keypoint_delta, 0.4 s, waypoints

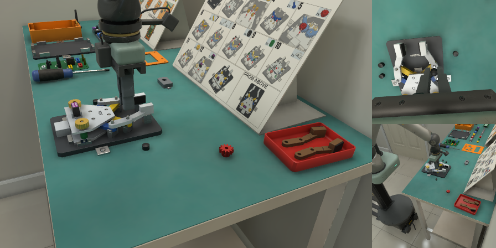R -105 286 548, 0 100 0, 42 0 -91, 13. Camera 363, 1 52 85, 100 -3 0

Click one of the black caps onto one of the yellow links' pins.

R500513499504500489494500512
